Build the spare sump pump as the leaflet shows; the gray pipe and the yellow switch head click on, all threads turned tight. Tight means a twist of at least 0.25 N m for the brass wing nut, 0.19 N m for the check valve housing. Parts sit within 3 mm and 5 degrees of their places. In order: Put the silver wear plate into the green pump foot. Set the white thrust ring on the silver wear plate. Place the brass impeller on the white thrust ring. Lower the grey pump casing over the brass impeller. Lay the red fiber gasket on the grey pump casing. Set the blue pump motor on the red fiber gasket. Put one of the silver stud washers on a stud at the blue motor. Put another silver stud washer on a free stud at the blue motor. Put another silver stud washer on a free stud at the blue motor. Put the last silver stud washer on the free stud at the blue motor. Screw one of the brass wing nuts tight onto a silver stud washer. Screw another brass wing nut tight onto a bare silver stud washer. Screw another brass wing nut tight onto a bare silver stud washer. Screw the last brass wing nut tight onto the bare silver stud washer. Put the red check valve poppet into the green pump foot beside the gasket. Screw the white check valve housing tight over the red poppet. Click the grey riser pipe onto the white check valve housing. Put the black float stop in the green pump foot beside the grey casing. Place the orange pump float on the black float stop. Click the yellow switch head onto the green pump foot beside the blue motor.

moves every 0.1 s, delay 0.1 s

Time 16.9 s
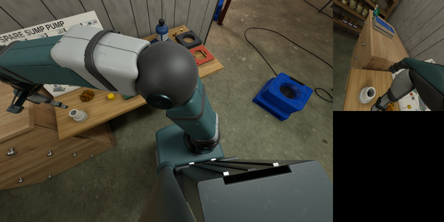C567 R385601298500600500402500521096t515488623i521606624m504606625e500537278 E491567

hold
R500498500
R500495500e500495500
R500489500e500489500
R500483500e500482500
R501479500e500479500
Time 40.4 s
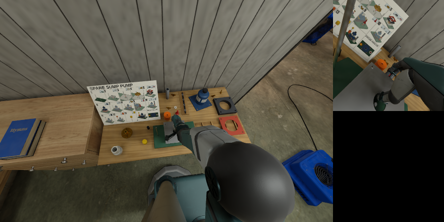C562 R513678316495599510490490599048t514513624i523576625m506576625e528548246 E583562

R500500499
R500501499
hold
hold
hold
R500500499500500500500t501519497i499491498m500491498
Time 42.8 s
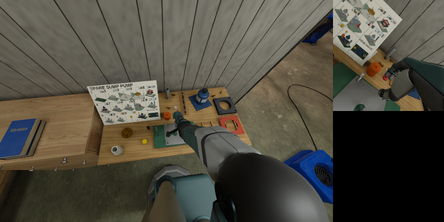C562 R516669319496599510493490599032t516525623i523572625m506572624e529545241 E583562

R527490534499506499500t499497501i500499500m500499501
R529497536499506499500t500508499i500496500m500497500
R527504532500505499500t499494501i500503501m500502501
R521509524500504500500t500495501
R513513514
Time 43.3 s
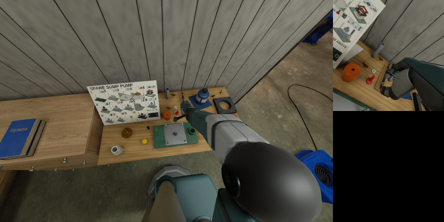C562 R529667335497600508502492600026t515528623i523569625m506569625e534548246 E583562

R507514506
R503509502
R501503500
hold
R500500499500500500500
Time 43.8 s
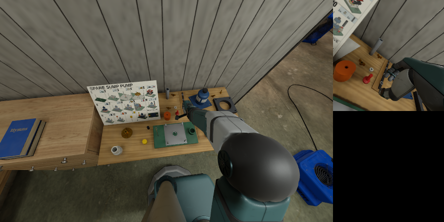C562 R531671338497600508503492600031t515524624i523570625m506570625e535552251 E583562

hold
B494500500
B482500500
B469500500
B457500500
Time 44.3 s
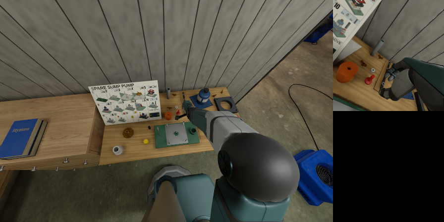C562 R531671338497600508503492600031t515524624i523570625m506570625e536552251 E583562

B447500500
B439500500
B435500500
B432500500
B433500500
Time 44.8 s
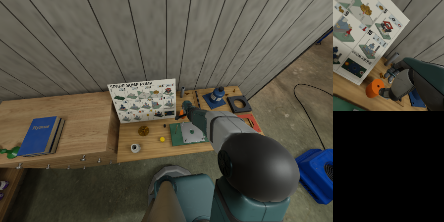C562 R531671338497600508503492600031t515524624i523570625m506570625e539552251 E583562

B436500500
B442500500
B450500499
B460500499
B472500500
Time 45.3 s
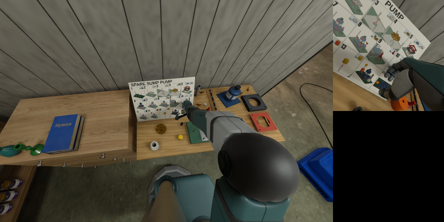C562 R532671338498600508503492600031t515524624i523570625m506570625e538552251 E583562

B485500500
hold
hold
hold
hold
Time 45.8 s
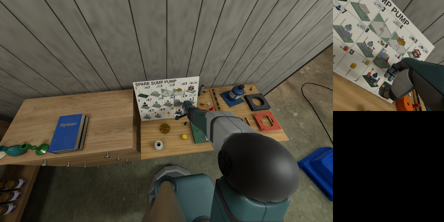C562 R531671338497600508504492600031t515524624i523570625m506570625e535552251 E583562

hold
hold
R502500500
R507500500500501500500
R516500500500503500500
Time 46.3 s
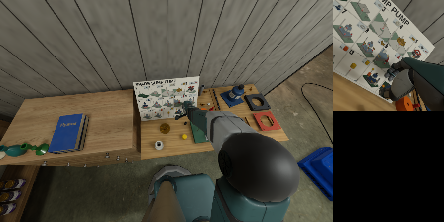C562 R532671338498600508504492600031t515524624i523570625m506570625e535552251 E583562

R529500500499505500500
R541500501499507500500
R549501503499509500500
R553501506499509499500
R553501513498508499500
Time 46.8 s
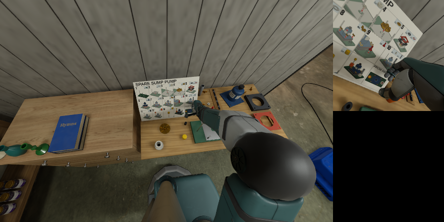C562 R550672339499600507515494599031t515524624i523570625m506570625e542553251 E583562

R551500521498508499500
R546501530499506500500
R541501537499505499500
R536503541499503499500
R534506542499503499500
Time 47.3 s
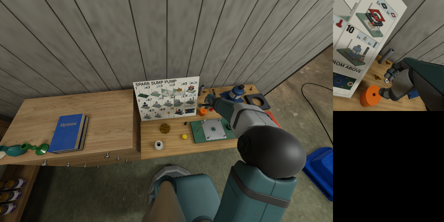C562 R573672353500600503526497596031t515524624i523570625m506570625e551561257 E583562

R530515536
R527522528500502500500
R520522517500502500500
R513517510
R506509504
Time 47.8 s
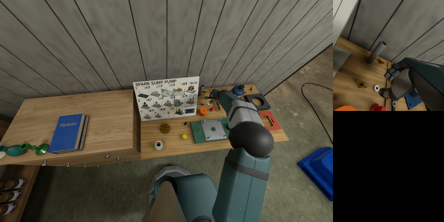C562 R586681368500600501530499595031t515524624i523570625m506570625e558580267 E583562

hold
hold
R500500499500500500500
R500501499
R500507499
R500514499
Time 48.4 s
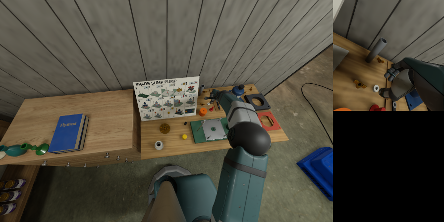C562 R587682369501600502530498595031t515524624i523570625m506570625e559583268 E583562

R500522499
R500525499
R500523499
R500517500
R500509500
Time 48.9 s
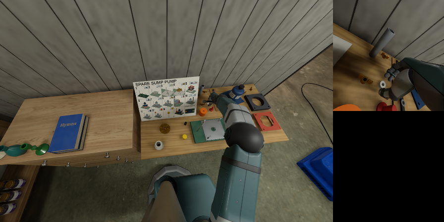C562 R587693368501600502530498595031t515524624i523570625m506570625e560589270 E583562

R500503500
hold
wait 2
Rt500505500i500496500m500496500
R500501499
Rt500506500i500496500m500496500
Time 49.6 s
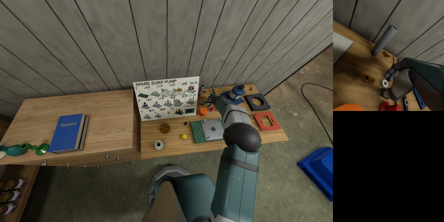C562 R587695369501600502530498595029t515524625i523569625m506568625e560591271 E583562

Rt500505500i500496500m500496500
Rt500505500i500496500m500496500
Rt500505500i500496500m500496500
Rt500506499i500496500m500496500
Rt500506499i500496500m500496500
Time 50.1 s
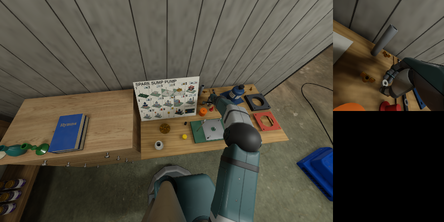C562 R587695368501600502530498595017t515530625i523562625m506562625e560591271 E583562

Rt500506500i500495500m500496500
Rt500501500i500501500m500495500
Rt500504498i500498499m500499499
Rt501508497i499496498m500498498
Rt501512496i499494498m500497498
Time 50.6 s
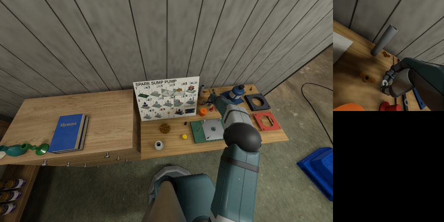C562 R587695368501600502530498595013t515531624i524561625m506559625e560591271 E583562

Rt501511497
R500501500
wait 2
R500495500
R500487500
R500477500
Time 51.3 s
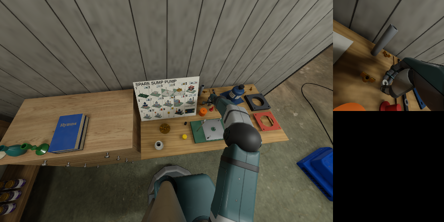C562 R587694368501600502530498595012t515533624i524560625m506559625e560590271 E583562

R500468499
R500460496
R500457490
R499465477500501500500
R498477463500502500500
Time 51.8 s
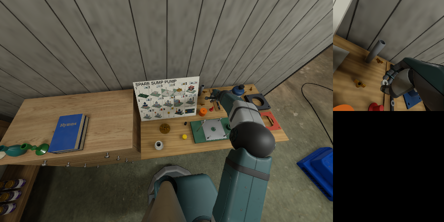C562 R587678366501600502530498595012t515533624i524560625m506559625e559578266 E583562

R497489452
R496497445499502500500
R496500443499503500500
R497500442499503501500
R497500442499504500500
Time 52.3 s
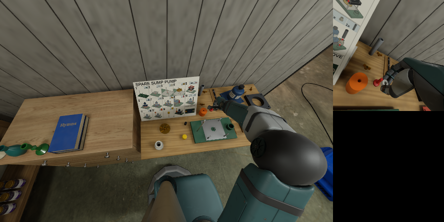C562 R585672343501600503534497594012t515533624i524560625m506559625e557559253 E583562

R497501444499503500500
R498503450499503500500
R498505458499503500500
R499510473
R500513486
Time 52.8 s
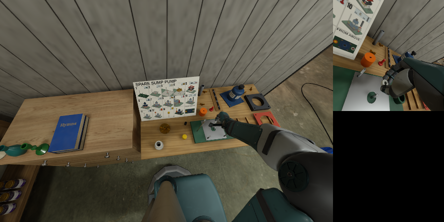C562 R583673316501600502539498592012t515533624i524560625m506559625e556548241 E583562

R501511495
hold
hold
hold
R500503500502501500500
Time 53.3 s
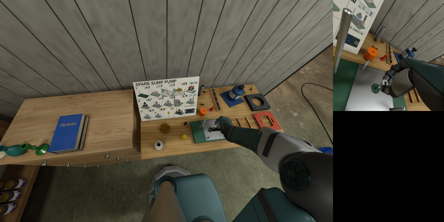C562 R583676312501600502539498592012t515533624i524560625m506559625e557549242 E583562

R500505499503501500500
R500505499
R500504499501500500500
R500504500
R500505500
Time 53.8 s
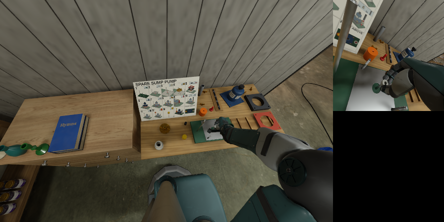C562 R583678312501600504541495591012t515533624i524560625m506559625e557550243 E583562

R500504500
R500504500
R500504499
R500505500
R500509500
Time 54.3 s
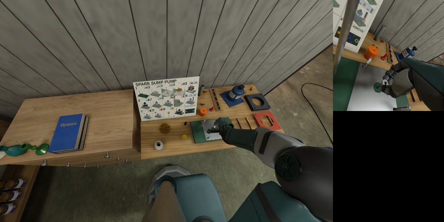C562 R583680312502600504541495591012t515533624i524560625m506559625e558551245 E583562

R500513500
R500516499
R500515500
R500510500
hold
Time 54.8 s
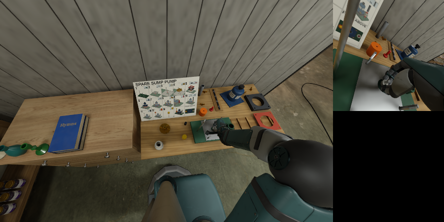C562 R583687312501600504541496591012t515533624i524560625m506559625e560555249 E583562

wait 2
Rt501505499i500497499m500498499
Rt500501500i500499500m500499500
Rt500498500i500502500m500502500
Rt500496500i500504500m500504500
Rt500491500i500509500m500511500
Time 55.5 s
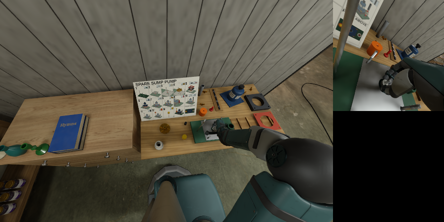C562 R583688313501600504541495591013t515532624i524562625m506560625e560556249 E583562

Rt500489500m500511500
Rt500489500m500507500
Rt500491500m500502500
R500496499t500491501i500502500m500502500
R500489499
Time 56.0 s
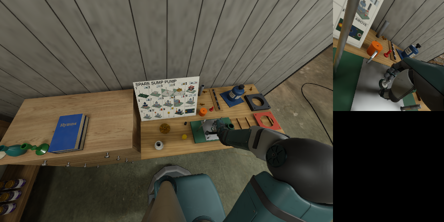C562 R583688312501600504541495591034t515522623i524570625m506571625e560556249 E583562

R500477500t500499501m500501500
R500465501t500504500
R495462504500499500500t500505500
R487468511500496500500
R477479520500494500500t500502500
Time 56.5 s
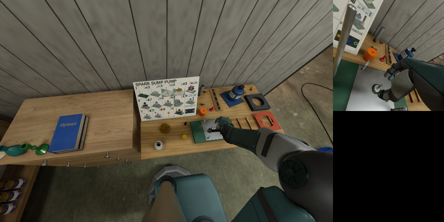C562 R583675313501600505540495592038t515519625i524572626m506572625e556548242 E583562

R468491529499491500500
R461497534499490500500
R457500536499489500500
R455500535500490501500
R452500532500490501500
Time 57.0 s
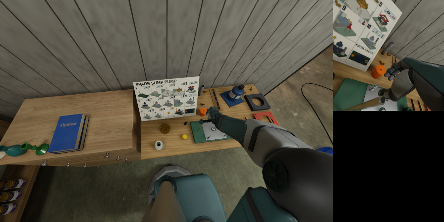C562 R567670327501600503525497597036t515521625i524572626m506572625e549548244 E583562

R449500525500489500500
R446500516499489500500
R445500505499489500500
R445499495500490500500
R450499487500491500500
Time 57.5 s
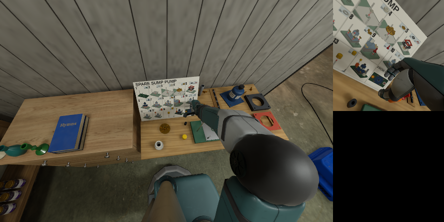C562 R541670338500600502507498600036t515521625i524572626m506572625e539551250 E583562

R459500483500492500500
R471500485499494500500
R480500489
R482500488500497501500
R477500484500495500500
